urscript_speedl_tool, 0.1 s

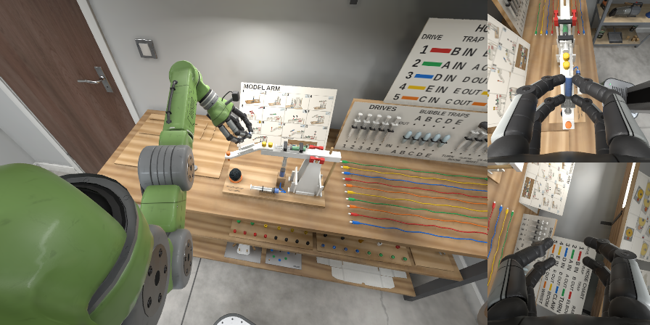R 535 272 385, -26 34 90, -22 -93 29, 46, tips 18 -31 146, 18 31 146, -18 31 146, -18 -31 146. L 3 493 557, 67 72 -15, -22 0 -98, 9, tips 18 12 147, 18 -13 147, -18 -13 146, -18 12 146. Base. Head 29 49. Camera 766, 0 75 66, 100 0 0

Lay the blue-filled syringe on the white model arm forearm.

speedl(in_tool([-0.005, -0.003, 0.001, 0.00, 0.00, 0.00]), a=5) # right
rq_move(162) # right
set_thumb([0.000, 0.000, 0.000]) # right
set_index([0.000, 0.000, 0.000]) # right
set_middle([0.000, 0.000, 0.000]) # right
set_ring([0.000, 0.000, 0.000]) # right
speedl(in_tool([0.002, -0.002, 0.004, 0.00, 0.00, 0.00]), a=5) # left
rq_move(255) # left
set_thumb([0.000, 0.000, 0.000]) # left
set_index([0.000, 0.000, 0.000]) # left
set_middle([0.000, 0.000, 0.000]) # left
set_ring([0.000, 0.000, 0.000]) # left
set_base([0.022, -0.075, 0.11])
set_head([0.00, 0.00])
